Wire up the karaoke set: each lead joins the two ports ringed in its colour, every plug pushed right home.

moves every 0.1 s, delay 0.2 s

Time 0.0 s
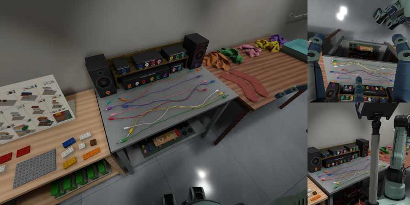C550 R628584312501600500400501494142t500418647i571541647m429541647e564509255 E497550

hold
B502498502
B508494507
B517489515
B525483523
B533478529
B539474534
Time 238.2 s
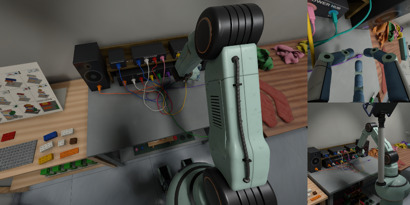C558 R571647399561555557579460453025t500480647i517511647m482510647e539539318 E485558

R518520500501518500500
R517518500501517500500
R515516500500515500500
R512514500500512500500
R510512500500510500500
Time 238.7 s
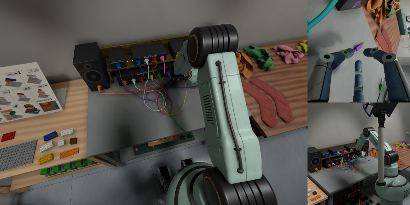C558 R582658398577555532558461429025t500480647i517511647m482510647e539554327 E485558

R505507500500506500500
hold
R500500500
hold
R501500501
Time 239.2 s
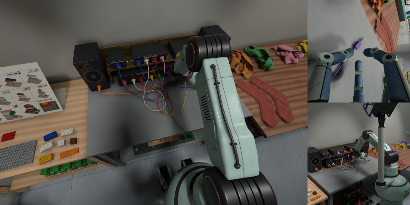C558 R586663398581555520547460421025t500480647i517511647m482510647e541561331 E485558

R507499502
R514499503
R521501505
R524505506
R520510504
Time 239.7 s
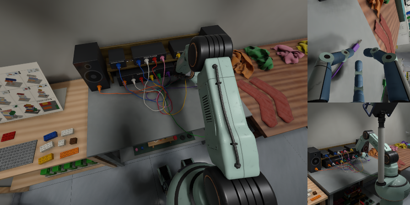C558 R591663399581555520547461421025t500480647i517511647m482510647e542561331 E485558

R514514503
R508515502
R504514500
R501510500
R500507500
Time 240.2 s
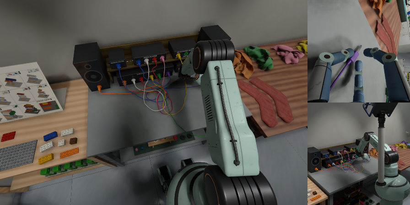C558 R599669401581555520547460421025t500480647i517511647m482510647e548567334 E485558

R499504500
R499502500500501500500
hold
R500501500500500500500
Rt500498501
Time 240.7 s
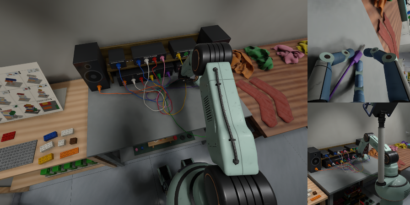C558 R599672401581555520546461420024t500481646i517511647m483511646e548570335 E485558

Rt500504500i495497499m503497500
R500503499
R500504499t500504500i495497500m504497500
Rt500499500i496497500m501498500
Rt500498501i496497500m498499500
Ri496497500
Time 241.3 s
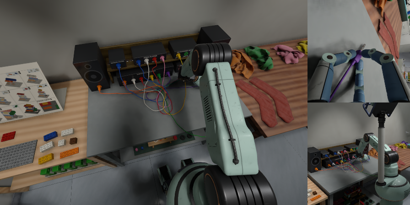C558 R599672401581555520546461420015t500485646i513508647m487510647e548570335 E485558

Ri496497500m498499500
Ri496498500
Ri495497500
Rt500501500i498499498m501497499
Rt500504499i494497496m505495498
Rt500507497i491495493m509493495
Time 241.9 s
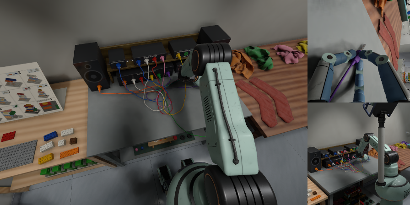C558 R599672401581555520546461420011t500485646i507504648m486510646e548570335 E485558

R501497500500496500500
R501492499500492500500
R502488499500489499500t500504498i494496497m506495497
R503487499500485499500i495498498m504495498
R504487498500483499500
R506487498500482499500t500504498
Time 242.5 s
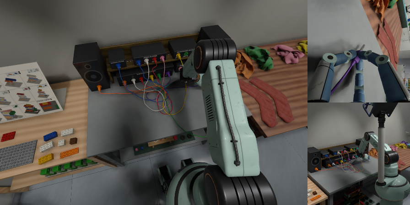C558 R599669401579554529554460426009t500486646i506503646m487509646e548565333 E485558

R507488499500482500500i496497497m505496497
R509488499500481500500
R510490500500481499500
R512491501501481499500
R513493502501482500500
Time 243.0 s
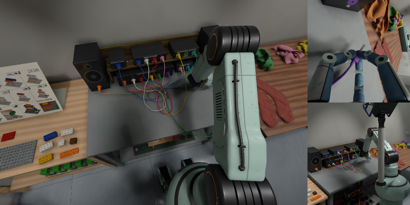C558 R602662401566553554575459448009t500485646i506503646m487509646e555552328 E485558

R513495504501482500500t500505498m506496497
R512498506501481499500i496498498
R512500507501481499500
R511502509501481500500
R510504510501481500500t500506497i495497497
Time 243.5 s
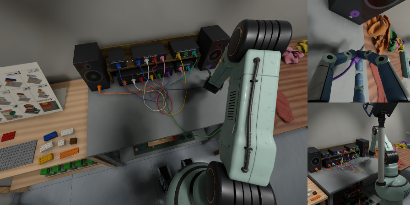C558 R609659403544551574588458476009t500485646i506503646m487509646e567548324 E485558

R508505512501480499500i494496497m507495496
R505504513501480500500t500507497i494496496m508494496
R503504513501481500500
R503503514501481500500
R501503514502481500500
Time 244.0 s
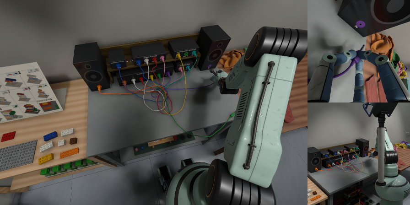C558 R613661409516550585590457508008t500486646i506503646m487509646e581552323 E485558

R500504513502482500500
R499504512501484500500
R499503511500487500500
R498503512500491500500t500505498i498498499m505496498
R498504512501495500500
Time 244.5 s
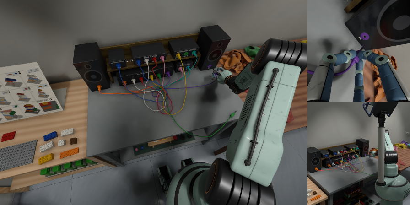C558 R613663416488548587583456536008t500486646i506503646m487509646e591561323 E485558

R498503507
Ri497498498
hold
hold
R501500503499500500500
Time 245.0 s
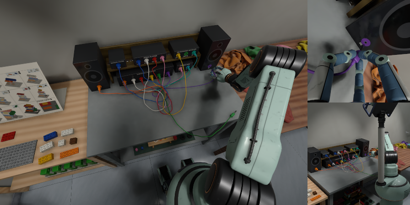C558 R611664420480547586579456543009t500485646i507503646m487509646e592566324 E485558

R501501505498499500500
R500500507498499499500
R500499508498499499500
R499499508
R498500508499500500500
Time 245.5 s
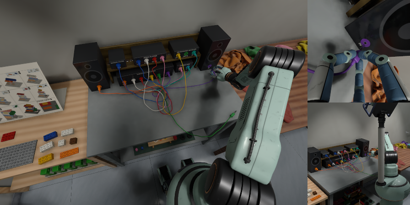C558 R612664422479550584578457545009t500485646i507503646m487509646e592567325 E485558

R498500507
R499500505
hold
R500500501
Rm505495497
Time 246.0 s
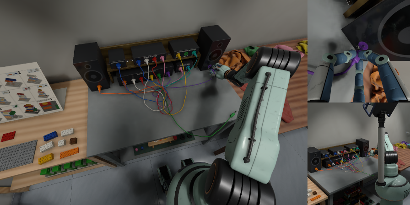C558 R611664426479551584578457545009t500485646i507503646m487509646e591568326 E485558

hold
Rt499506497i496497498m506494496
R499500502t499510495i491495495m511491493
R499500505t499512494i489494493m513490492
R498500507
R498501508t499511494m513490492
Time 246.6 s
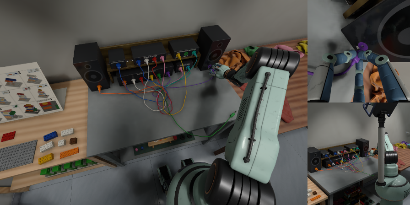C558 R611664427479551584578457545008t500486646i506503646m488509646e591568326 E485558

R498501509t499513493i488493492m515489490
R498500509t499514492i486492491m517488489
R498501509t499516491i485491490m519487487
R498501510t499516491
R497501509t499516491
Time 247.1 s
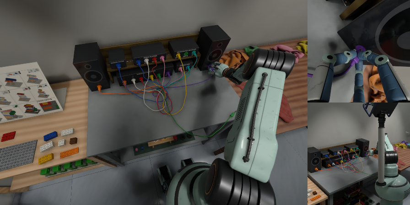C558 R610664431479551584578457545007t500486645i505502645m487508645e590570327 E485558

R497501509t499516491
R498501508
R498502507
R498502507t499517491i487493491
hold
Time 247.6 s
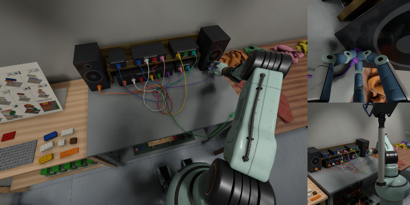C557 R609664433479551584578457545007t500486645i505501645m487507645e590572328 E485558

hold
R500501503t500509496i493496496m510494494
R501500500t500499500i500500501m501500500
R501499499t500498500i502501500m498501500
Rt500496500i503502500m496502500
R500500499i503502499
R500500497m498501500
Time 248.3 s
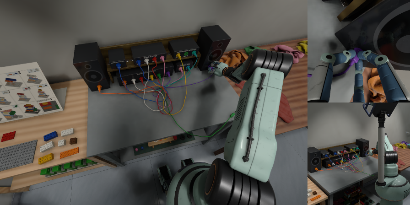C558 R610664432479551584578457545010t500483646i506502646m486508646e590571327 E485558

Ri506504500m500499500
Ri508506501m500500501
Rt500499501i508506502
Rm499501501
R501499499i503502501
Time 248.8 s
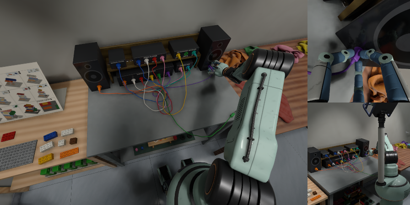C558 R610664431479551584578457545018t500481646i512506645m483509646e590571327 E485558

R502495494
R503489488
R504483481500503500500
R505479474499508500500
R505478470499513500500
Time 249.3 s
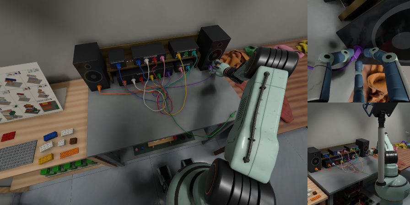C558 R610661428479551584578457545024t500480647i517510646m483510647e590567326 E485558

R504479467499516500500t500499500i501501500m499501500
R502482464499517500500
R502485462499518500500i501501500m499501500
R502490461499518500500t500499500
R501494460499518500500
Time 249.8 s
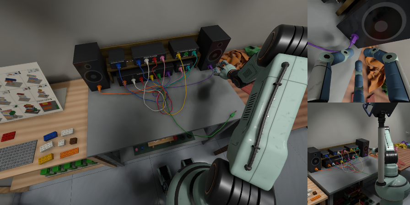C558 R613650412500551586587458526025t500479647i518510646m482510647e584547318 E485558

R500498460499518500500
R499501460499519500500
R498504460499519500500
R497507461500518500500
R497508461500518500500
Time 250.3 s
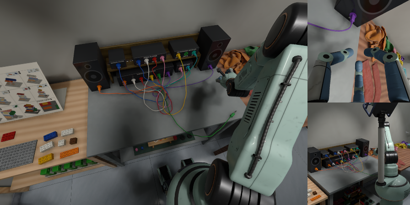C558 R615647389528552580591458495027t500478647i518511646m482511647e576535312 E485558

R496510461499518501500
R495511461499518501500
R495511462500518500500
R495511462500519500500
R494512463499519500500
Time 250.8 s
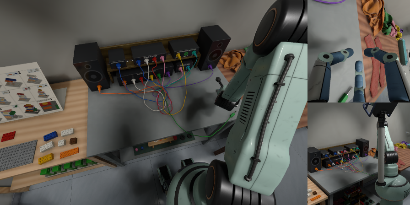C558 R613652367552554566585460466027t500478647i518511646m482511647e569533312 E485558

R494512463499518500500
R494512464500518500500
R494511468500516500500
R495510471500514500500
R496509474500512500500
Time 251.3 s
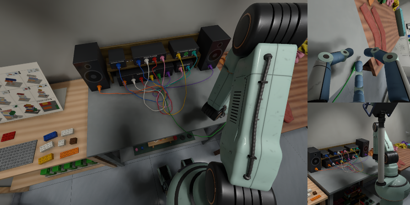C558 R611658345571554545569460439027t500478647i518511646m482511647e561538318 E485558

R496508478500510500500
R498505487500506500500
hold
R500500500499501500500
hold
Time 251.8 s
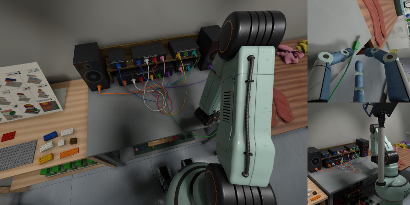C558 R609663332578554531556461427027t500478647i518511646m482511647e556542321 E485558

hold
R507501503
R514501505
R520503507
R523505509
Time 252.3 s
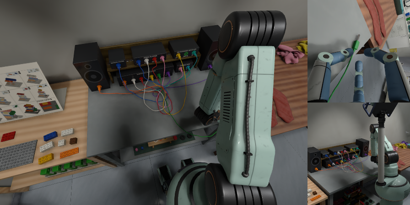C558 R610663333579554529555460427027t500478647i518511646m482511647e557542321 E485558

R520510507500499500500
R514514505
R507515503
R502514502
R500511500
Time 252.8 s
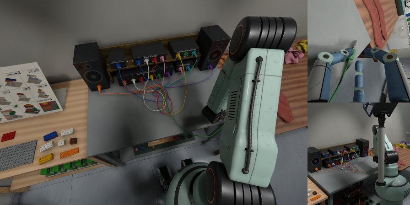C558 R620667336578555530555460427027t500478647i518511646m482511647e566547323 E485558

R500508500
R500504500
hold
hold
R500503499t500504500i496497500m504497500
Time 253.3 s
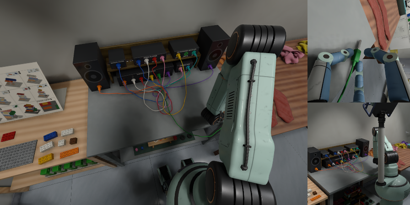C558 R621672337578554530556460427026t500479646i518511646m482511647e567552326 E485558

R500505499
Rt500503501
Rt500497501i496498500m498498500
Ri496498500m498498500
Ri496498500
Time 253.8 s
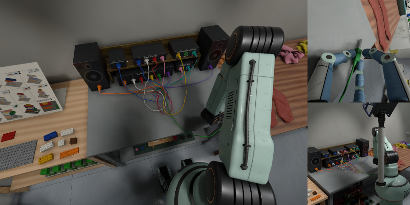C558 R621673337578554530556460427018t500484646i515508647m486511647e567553327 E485558

Ri496497500
Ri496497500
R500503500500500501500i495497500
Ri495498500
Ri497499500
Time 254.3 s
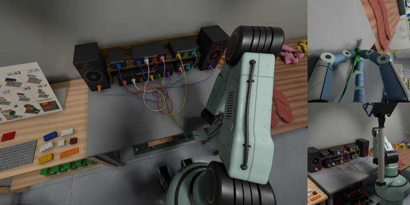C558 R621673337578554530556460427014t500484645i509505647m486511646e567553327 E485558

R500501500t500500501i496498497m502496498
R498495502499499500500t500503499i492495494m506493496
R494487505500498500500t500505498i490495493m508492495
R487478511500493500500i494497497m507496498
R481474518500487499500t500504498i497498499m504498499
R476472523500483499500i498498499
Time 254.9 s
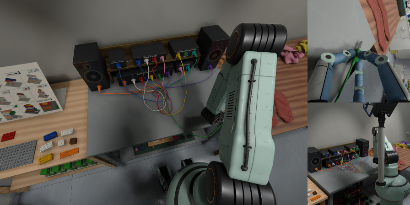C558 R620670338578554531557461428009t500483646i505503645m487508645e566550325 E485558

R473472527500482499500
R472474529501482499500t500505498i497497498m505497498
R472476530501481499500i496497497m506497497
R471477532501481499500i497497498m505497498
R471478532501481499500i496497497m505496497
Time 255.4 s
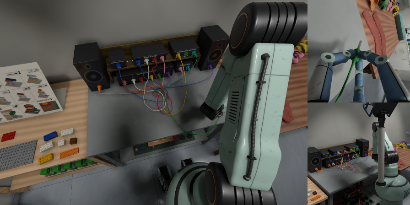C558 R606655352566553553575459447009t500483645i506503646m487509646e559536316 E485558

R471479533501481500500t500506497i495496497m506496497
R472480534501481500500t500507497m507495497
R473481535501481499500
R473483536501481499500
R473485537501481500500m506495497
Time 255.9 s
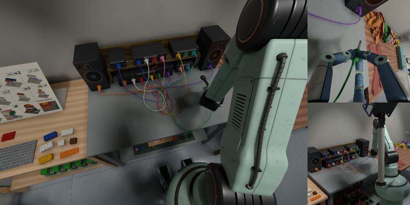C558 R589643370544551574588458477009t500484645i506502646m488509645e555526307 E485558

R474487539501481500500
R475490541501481500500
R476493542501481501500
R477496543502481501500
R480499543502482500500
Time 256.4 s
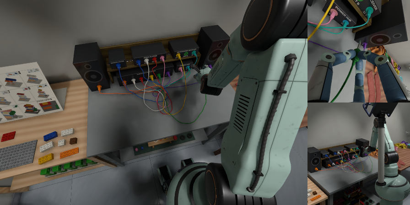C558 R573635391516549586590457508009t500484645i506502646m488509646e555524305 E485558

R484503539501487500500i496495497
R487505534500492501500
R490506527500496501500
R494505519
R497503511i498497498m504496497
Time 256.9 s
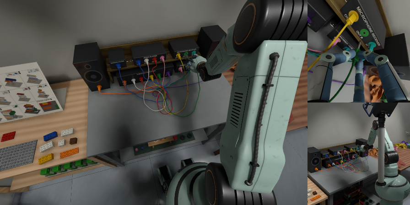C558 R562634413493548588584456531009t500484645i506502646m488509646e557532312 E485558

Rt500505498i498498499m503496498
hold
hold
hold
R501500501501502500500
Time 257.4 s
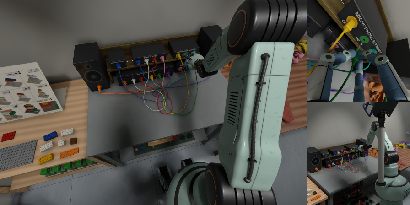C558 R560636419491548588584457532009t500484646i506502646m487508646e556535315 E485558

R502500503501505500500
R500500506501507500500
R498500507501507500500
R497501507500505500500
R498501506500503500500
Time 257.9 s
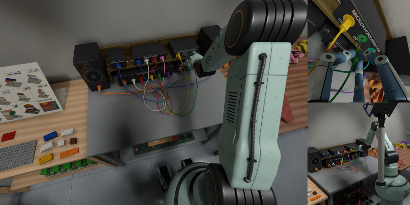C558 R561635420497546589586456526009t500484646i506502646m487508646e555535316 E485558

R498500506
R499499505
hold
R500500501
hold
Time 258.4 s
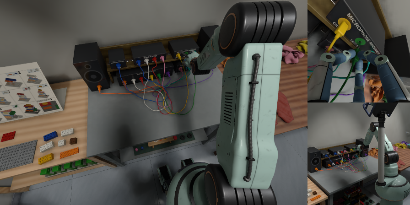C558 R560636423501546589587456521009t500484646i506502646m487508646e553537317 E485558

hold
R499500502t500506497i497497498
R499500505t500510495i492494495m509493495
R498500507t500512494i490493493m511492494
R498500508t500512494m512491493
R498500509
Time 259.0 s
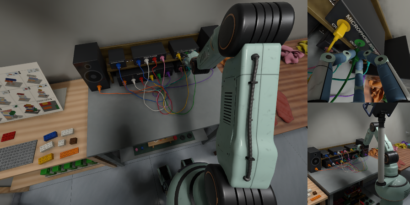C558 R559635425501546589587456521009t500484645i506502646m487508646e553537318 E485558

R498500509i492493494
R498500508t500512494i491493494m512490493
R498500508t499514493i489491492m515489491
R498500508i482491487m518489489
R499501508i482490486m519488488
